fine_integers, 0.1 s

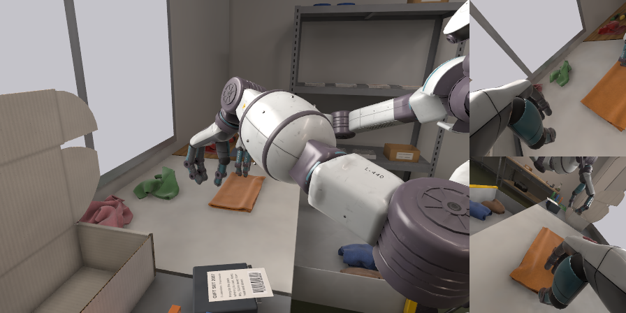R 786 -218 843, 1 6 -100, 5 100 6, 43, tips 21 27 153, 30 90 155, 5 90 155. L 807 182 966, -1 0 -100, -95 30 0, 29, tips 21 -33 153, 30 -83 154, 6 -83 154. Base. Camera 572 897 1273, 22 -93 -31, -97 -23 1
78576,-21773,84303,816,31316,920,4296,2085,2654,15280,2986,9000,15458,549,8978,15461,80742,18197,96560,18588,-25245,1,2914,2086,-3334,15291,2994,-8287,15444,594,-8289,15419,0,0,0

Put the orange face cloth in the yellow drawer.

78583,-21773,82603,818,31281,919,4296,2110,2694,15285,2982,8953,15454,552,8963,15456,80701,18194,96570,18587,-25244,4,2940,2099,-3305,15296,2990,-8274,15439,596,-8297,15416,-2,-2,1
